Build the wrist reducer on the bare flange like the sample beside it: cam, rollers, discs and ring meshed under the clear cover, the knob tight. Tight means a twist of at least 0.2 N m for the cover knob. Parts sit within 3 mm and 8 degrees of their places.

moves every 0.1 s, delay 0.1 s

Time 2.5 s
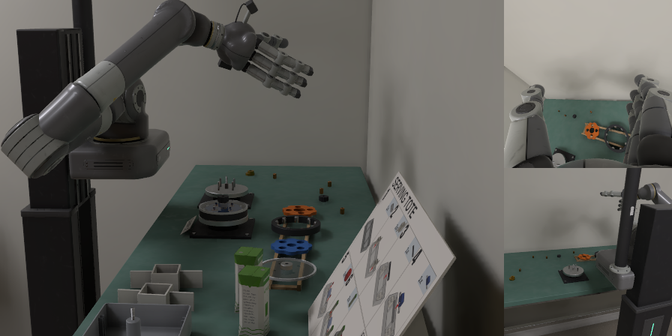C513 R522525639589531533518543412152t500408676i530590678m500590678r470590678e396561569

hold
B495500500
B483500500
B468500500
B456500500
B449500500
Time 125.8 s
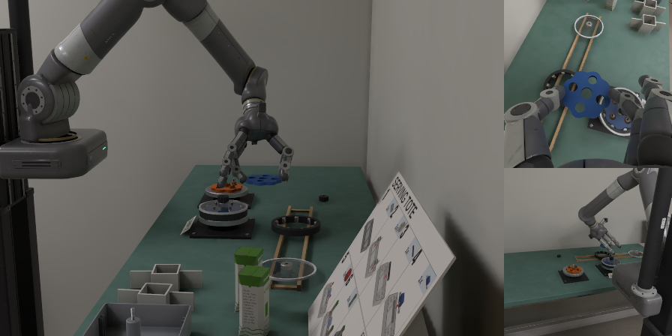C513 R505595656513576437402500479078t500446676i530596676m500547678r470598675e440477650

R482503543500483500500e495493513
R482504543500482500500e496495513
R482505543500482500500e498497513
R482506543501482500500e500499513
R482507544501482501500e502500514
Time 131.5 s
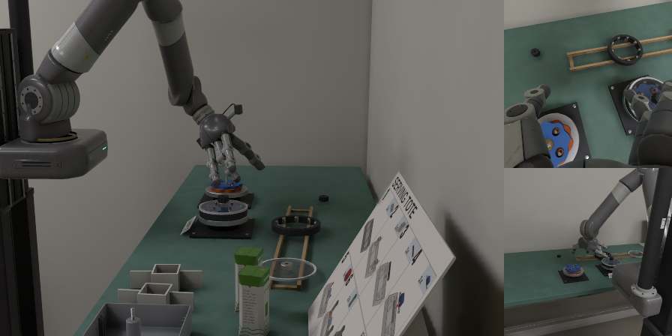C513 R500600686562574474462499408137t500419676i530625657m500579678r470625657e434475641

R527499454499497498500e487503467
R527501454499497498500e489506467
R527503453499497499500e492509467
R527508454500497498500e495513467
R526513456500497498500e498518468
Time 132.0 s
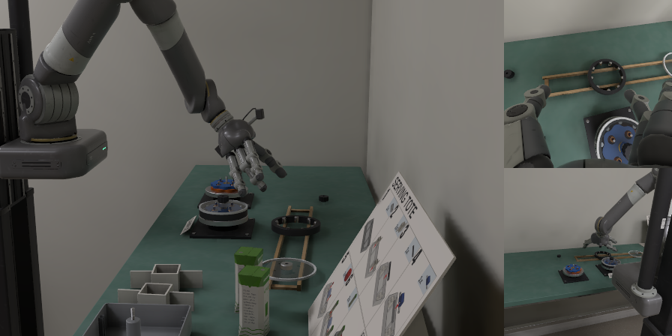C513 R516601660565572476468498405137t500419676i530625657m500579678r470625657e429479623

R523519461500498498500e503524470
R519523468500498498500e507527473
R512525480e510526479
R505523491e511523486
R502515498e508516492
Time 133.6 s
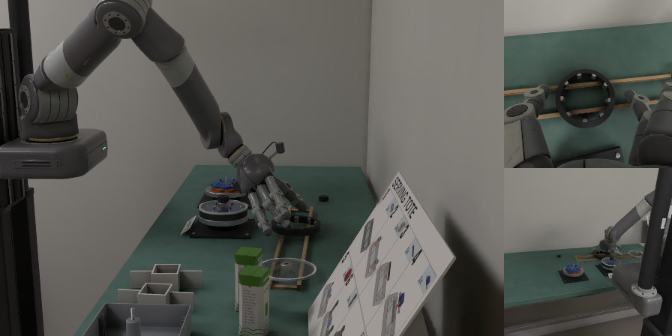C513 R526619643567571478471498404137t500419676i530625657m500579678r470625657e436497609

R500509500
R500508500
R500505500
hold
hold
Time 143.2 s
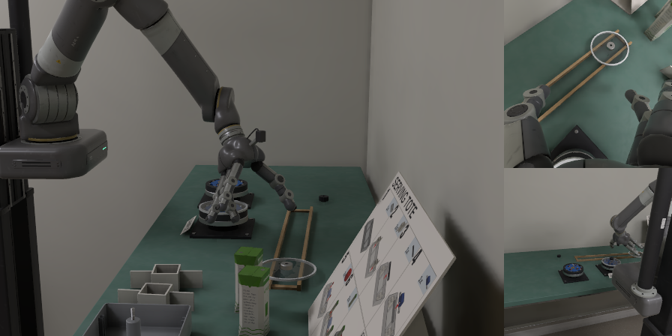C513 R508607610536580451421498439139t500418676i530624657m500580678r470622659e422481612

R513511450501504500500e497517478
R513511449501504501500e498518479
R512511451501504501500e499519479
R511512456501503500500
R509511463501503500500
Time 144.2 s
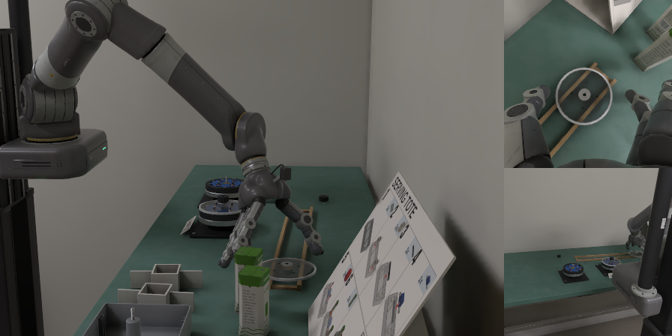C513 R517618575529582451415498447139t500418676i530624657m500580678r470622659e423496598

hold
hold
hold
hold
R501503501e501505497
R501507501
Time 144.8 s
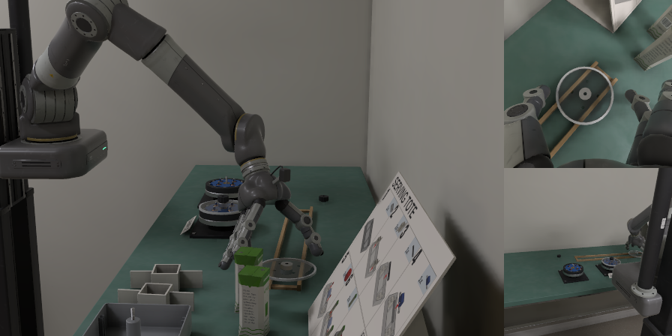C513 R517619575530582451415499447139t500418676i530624657m500580678r470622659e423497597

R501509501
R500509501
R500509501
R500507500
R500504500
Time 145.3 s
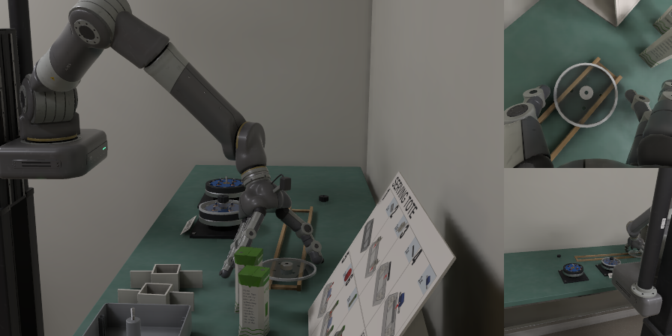C513 R517624575530582451415499447139t500418676i530624657m500580678r470622659e425500596

R500502500
hold
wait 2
Rt500505500m500494500r500503497
hold
Rm500494500
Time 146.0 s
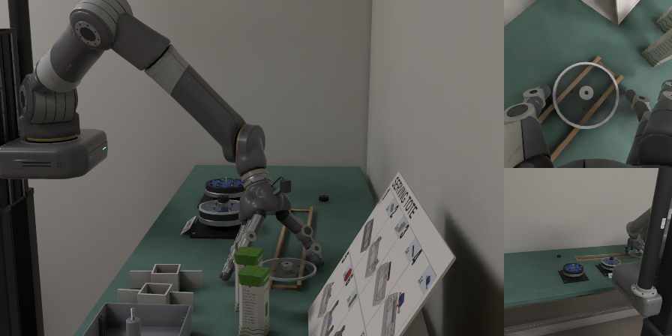C513 R517625575530582451415499447133t500421676i530624657m500577678r470622660e425501596

Rt500502500m500494500r500503497
Rm500494500
Rt500502499m500494500
Rt500503499m500494500
Rt500504500m500494501
Rt500501500m500499500
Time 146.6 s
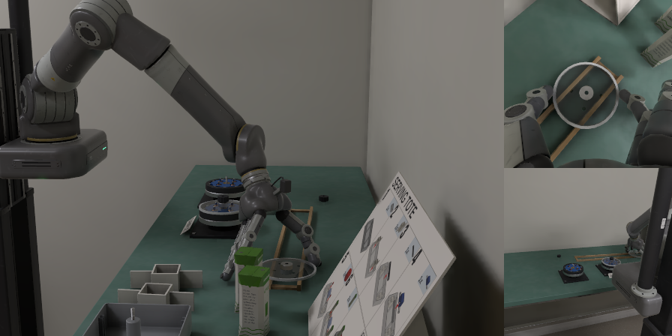C513 R517625575530582451415499447119t500425676i530624657m500567678r470621661e425501596

Rt500503501i500499501m500494501r500503497
Rt500506502i500495504m500489501r500499500
Rt500509502i500493506m500486501r500496504
R500497501i500492506r500494505
R499492503t500510501i500492506m500486500r500494504
R497487511500499500500i500492506r500494504
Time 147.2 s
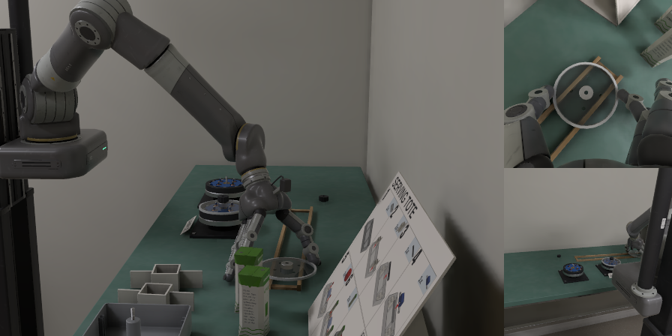C513 R517623576530582451415499447116t500426676i530615665m500565678r470613667e425499597

R494485524i500492505r500495504e496486508
R491485535500498501500t500509501i500492505r500493504e498483512
R489485543500497501500i500492505e500480517
R488486547500498500500i500492505e501479520
R487486549500498500500i500493504r500495502e502481521
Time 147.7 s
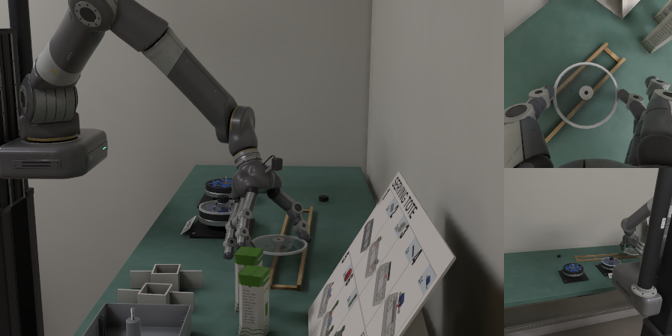C513 R512615596532582452417499444116t500426676i530603673m500565678r470604672e424489604

R488486550500497501500r500495503e502482522
R487487550500497501500r500494503e503483523
R488488550500497500500e504484524
R488488550500498500500i500498501m500485501e504485524
R488488550500498501500e504487524
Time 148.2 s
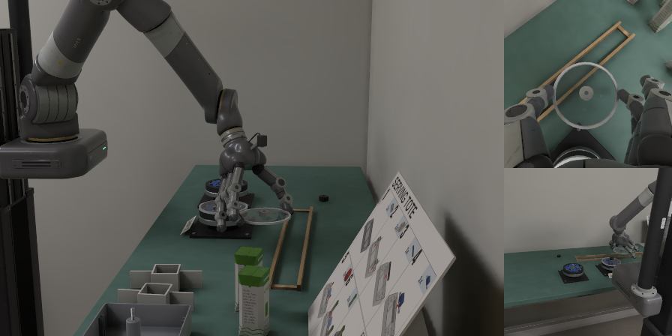C513 R505608624535582454421499439116t500426676i530598675m500565678r470597676e425479617

R487489550500497501500r500498501e504488525
R487490551500497501500e505489526
R487490551500497500500e506490526
R488490550500498500500e506492526
R487491550501498501500e506493526
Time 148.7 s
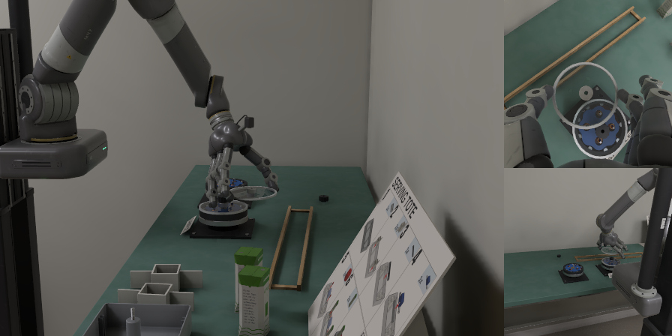C513 R498602652537581455424499435116t500426676i530597676m500565678r470595676e428473632

R488492551500497501500e507495526
R488492551500497500500e508497526
R487493551500497500500e509498526
R487494551500497501500e510499527
R487496551501497501500e511502528
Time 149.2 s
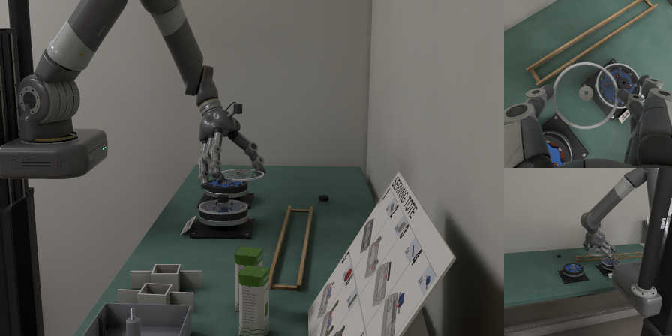C513 R491598680539582457428498431116t500426676i530597676m500565678r470595677e432472647

R488497551500497500500e511504529
R487499551500497500500e513506531
R487501551e514508531
R488505548500498500500e515511531
R489511543500497500500e516515531
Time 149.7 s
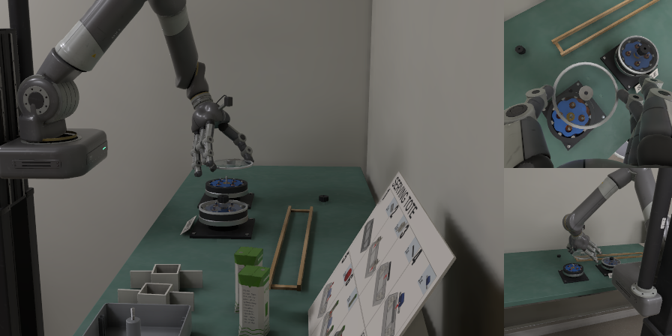C513 R484598709541582459431498428116t500426676i530597676m500565678r470595677e440476665

R492515534501497500500
R495518520
R497516509
R499510503
R500505501
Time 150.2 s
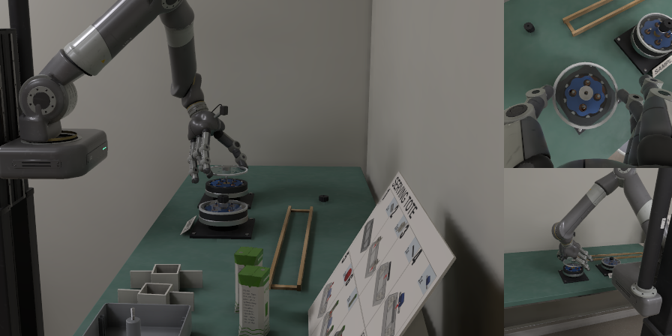C513 R481606719542582460433498426116t500426676i530597676m500565678r470595677e446482674

R500502499
R500501499
hold
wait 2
R500503499
R500505499499501501500
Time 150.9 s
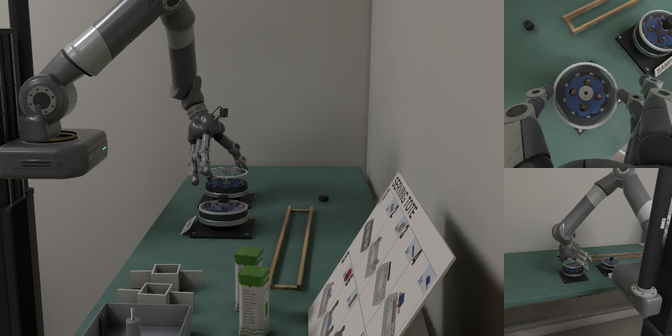C513 R481607719542582461433499426116t500426676i530597676m500565678r470595677e446483674

R500504499
R500502500
R500502500
R500504500
R500506500e505506499
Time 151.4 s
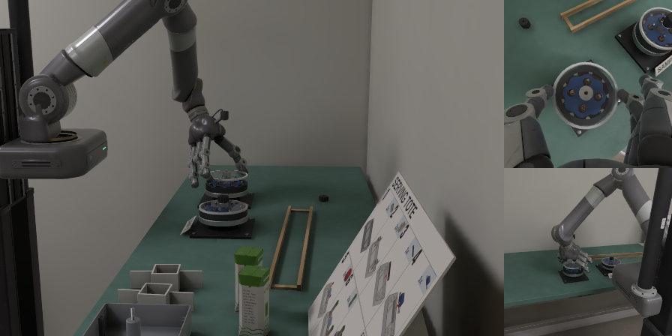C513 R481609719541582460432497427116t500426676i530597676m500565678r470595677e447485675

R499508500
R499509499
R500508500
R500505500
R500503500
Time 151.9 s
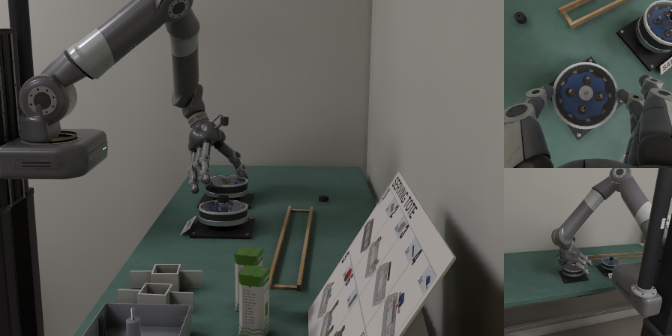C513 R481614719541582460432497427116t500426676i530597676m500565678r470595677e450488676

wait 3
R500501499t500505501m500493501
R500502499t500501500m500500501
Rt500498500m500501500
Rt500497501m500502500
Rt500496501m500503500
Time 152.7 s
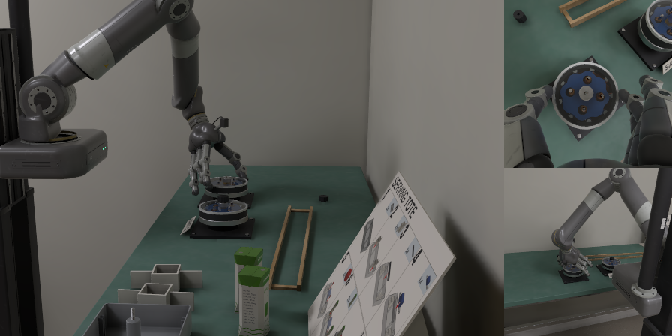C513 R481614719541582460432498427119t500424676i530597676m500566678r470595677e450488676

R500498500t500493501i500508496m500511500r500508496
R500490500t500492500i500516491m500513500r500517491
R500482500t500496500i500520487r500521487
R499476500t500500499i500515489r500518487e489486492
R499476500t500503500i500509492
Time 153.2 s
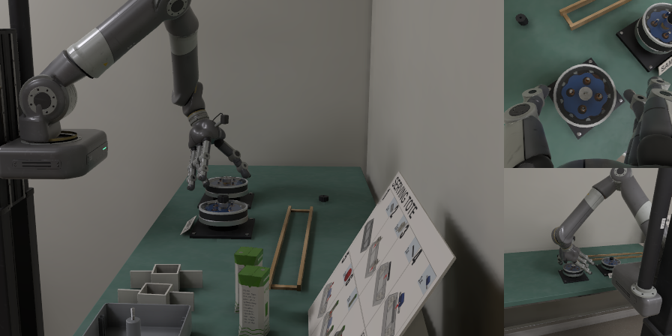C513 R481609719541582460432498426141t500415676i530615666m500580679r470614666e447483674

R501485499i500509492r500508493
Rt500501500i500508493r500508493
hold
Ri500503497r500507494
R500499500t500503500i500504496m500497500
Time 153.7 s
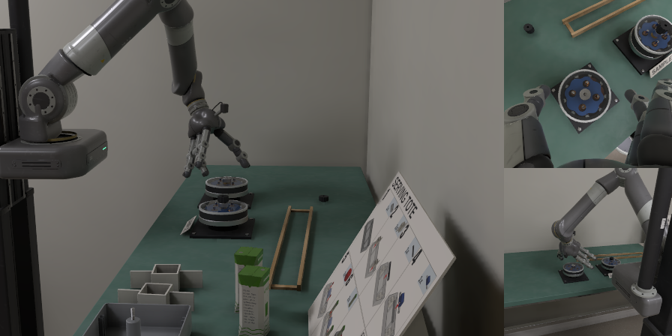C513 R481604719541582460432497427139t500418676i530621661m500580679r470620661e445481673

R503498500501496500500t500511500m500489500
R508497500501492501500
R512497498502489502500t500509499m500490499
R514499499503486503500t500505499m500489499e504503473
R516501499502484504500t500505500m500489500e506506469
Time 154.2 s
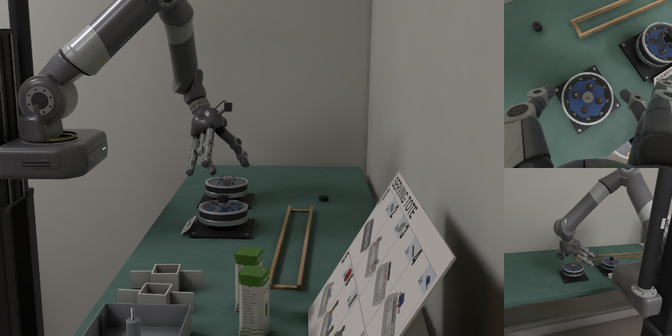C513 R485603719544584467443498418114t500429676i530619662m500567678r470625657e445481665

R518501498502483504500t500506500m500487500e506508468
R518501498503482504500t500508500m500487500
R518502498502482504500t500509500m500488500
R518502498502482503500t500509500m500488500
R519502499502482504500t500509500m500488500e506517467
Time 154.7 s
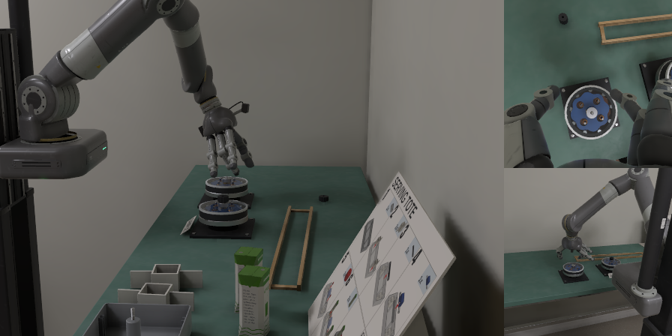C513 R495604718545588485474497404086t500439676i530619662m500548678r470625657e448487647

R518502499501483504500t500509500m500488500e508521467
R518503499501483504500t500509500m500488500e507522470
R519503499501482504500t500511500m500495500
R519503499501482504500t500511500m500495500
R519503498500483504500t500512500
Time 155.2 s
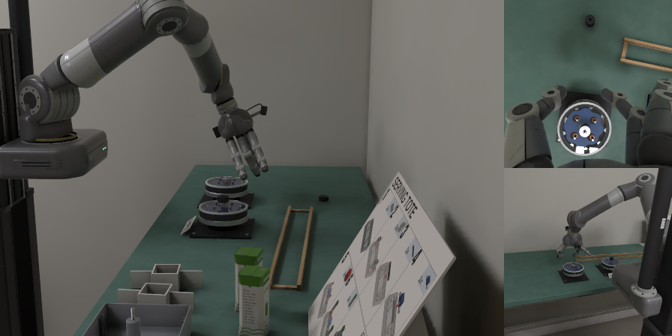C513 R505605718539592501508497400058t500452676i530619662m500533678r470625657e452499632

R518503499499483504500t500512500e507525482
R518504500499482504500t500503499m500495499
R519504499499482504500t500511497i500502498m500481495r500497502
R518503499499483504500t500502500i500505495m500499500r500500499
R518503500499483504500t500510498i500503497m500492497r500499501
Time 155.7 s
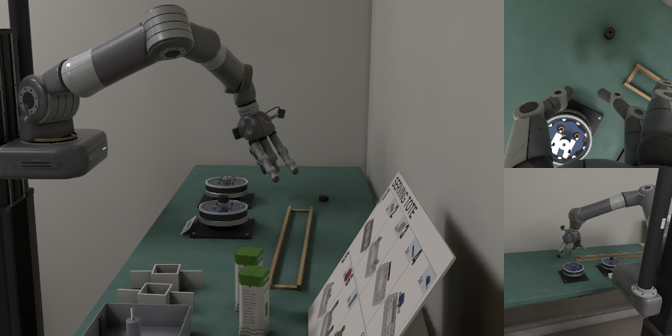C513 R516607718529595511542498409032t500465675i530619662m500521676r470622659e456512625

R519504500498482504500t500501501i500505496m500510502r500502498e510526498
R519504500497482503500m500508502r500501499e510525502
R518504500497483503500e509521505
R518504500497483503500i500504496e509520507
R519504500497483503500r500503497
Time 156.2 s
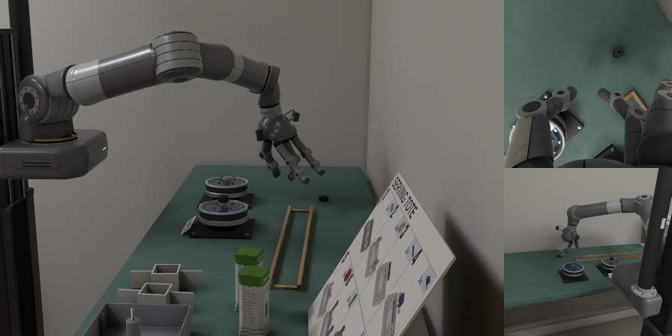C513 R526609718518597515570498429039t500467676i530622659m500529678r470620661e461525627

R519504500497483503500i500503497r500503497
R519504500496483502500i500503497r500503497
R518504501496482501500r500503497
R518504501496482501500r500503497
R519505500496483501500i500503497r500503497
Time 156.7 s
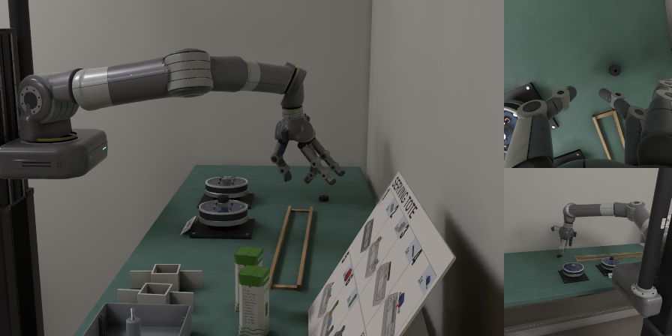C513 R536612718508599512590498457039t500467676i530621661m500530678r470618663e467533636

R518505500496483501500
R518505501495483501500
R518505501495483500500i500503497
R518505501496483500500
R517505500496484499500i500503497
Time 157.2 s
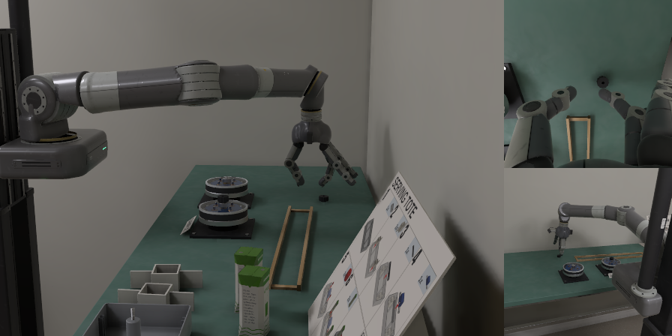C513 R546615718502600506599499490039t500467676i530619662m500530678r470616665e471540650

R515506500496486499500i500503497
R512505501496489499500i500503497
R509506501497492499500i500503497
R505506500499495499500i500504496
R501505499
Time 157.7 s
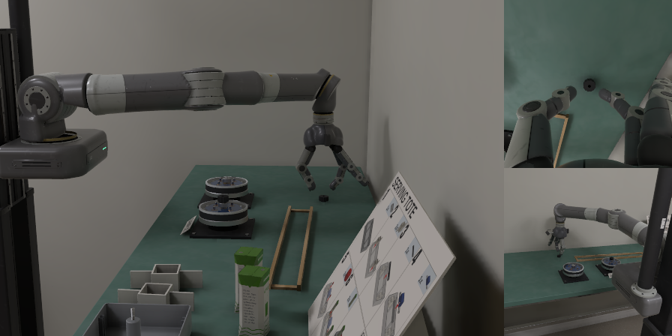C513 R553618719501600501599499513039t500467676i530616665m500530678r470616665e472544660

Ri500506495
R500501500
hold
R500501500i500505496
Ri500505496
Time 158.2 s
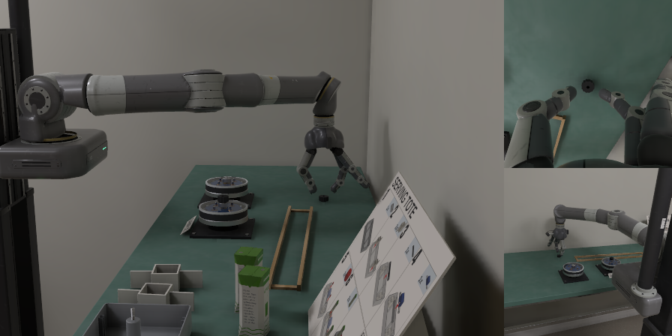C513 R553619718502600501599498513039t500467676i530618663m500530678r470616665e472544660

Ri500505496
Ri500504496
Rr500506495
R500500500
R500502501499501500500r500505496
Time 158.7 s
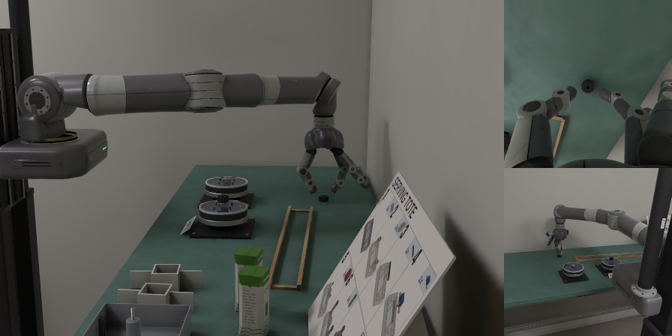C513 R553619718502600501599498513039t500467676i530624658m500530678r470617664e472544659

R501505501r500505496e500505504
R501508501r500505496e500509502
R500510500r500505496
R500509500
R500507500
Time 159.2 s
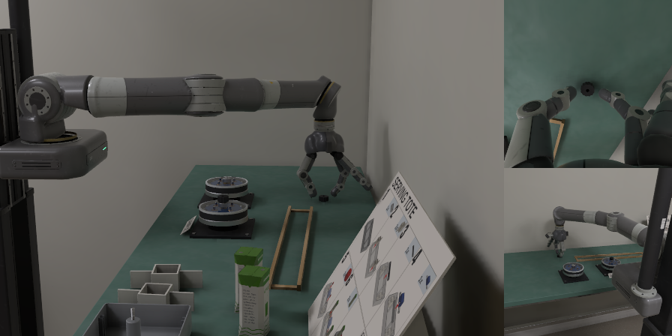C513 R553623719502600500599498512039t500467676i530624657m500530678r470623658e472548661

R500505500r500502498
R500503500
hold
hold
hold
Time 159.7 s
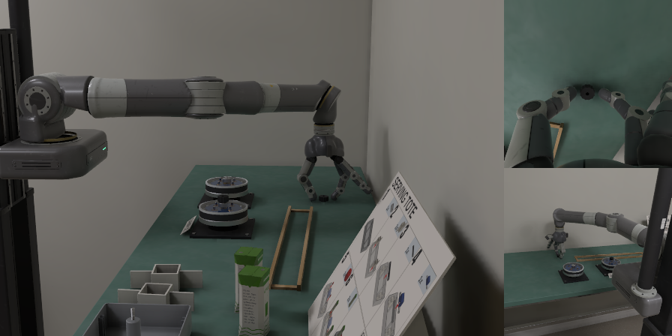C513 R553625719502600500599498512039t500467676i530624657m500530678r470623659e472548661

Rt500505500m500495500r500502498
hold
Rm500495500
Rt500505500m500495500
Rm500495500
Rt500504500m500495500
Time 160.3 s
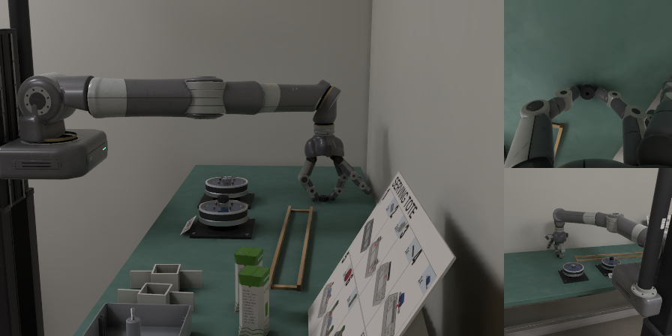C513 R553625719502600500599498512026t500474676i530624657m500523678r470622659e472548661

Rt500501500m500499500
Rt500504499i500498502m500493498r500501499
Rt500508497i500493506m500487495r500497502
Rt500511496i500493506m500483493r500493505
R499496499500499500500i500492506r500493506
R497490499500498500500t500511496i500492506m500483494r500495503
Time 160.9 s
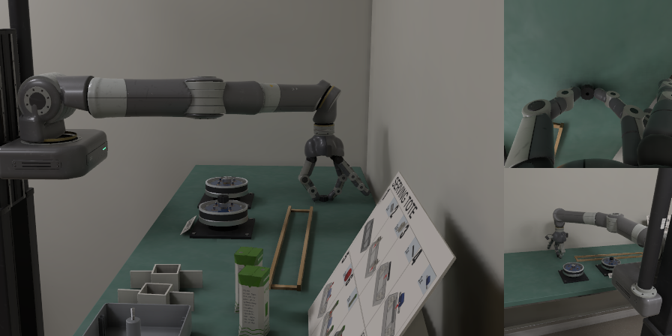C513 R553625719502600500599498513022t500475675i530618662m500520677r470613667e472548661

R490486500500496500500i500492506r500498502
R480486501500491500500i500492505r500496502
R472486499500486500500i500492505r500493504
R466486499500483500500t500511497i500492505r500493504
R462486500500482501500i500492505r500493504
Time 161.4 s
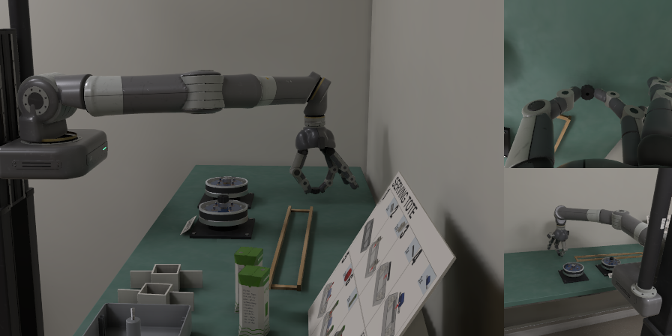C513 R543618719503600500596497529022t500476675i530606671m500520678r470605671e470542647

R461487500499482501500i500493504r500494503e494494474
R461488500499482501500
R461489500500481502500r500496502
R461489500500481502500
R461489500500481501500i500499500r500497501e494496483
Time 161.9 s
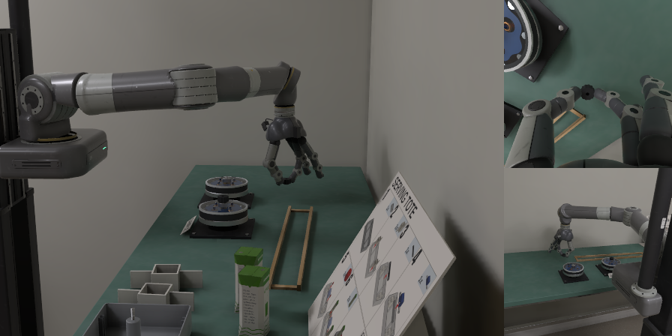C513 R521611719503600501579497561022t500476675i530598675m500521678r470598675e466538633

R460490500499481501500e494498484
R460490500499482502500i500498500r500498500e494496486
R461491500500482502500i500497501r500499500e494496487
R461492500500481501500e495499489
R463492500499482501500e496497492
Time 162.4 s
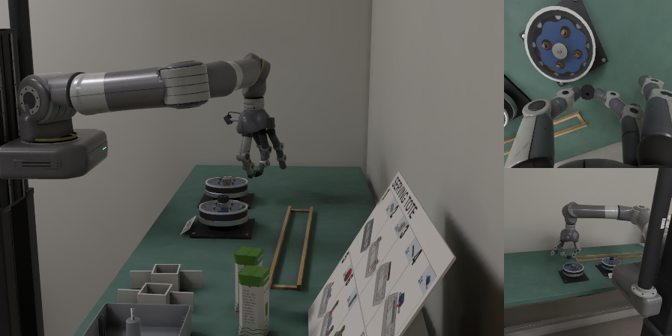C513 R500605719503600502553497585022t500476675i530595676m500521678r470594676e463537624

R465493500499483502500e497499494
R470496500500486502500
R478500500500489501500
R486501501499484501500
R494501501499471501500e502516500
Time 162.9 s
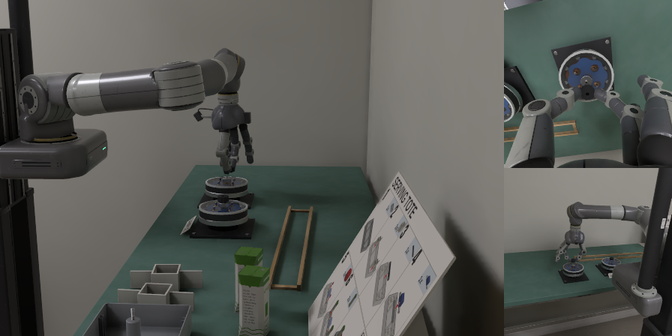C513 R484603718502600501526498597022t500476675i530594676m500521678r470594676e461538621

R499500500500462501500e503526502
R500500499500460501500
R499500500499464500500e502522503
R499500501499471499500e503522507
R500500501499475500500e503534510
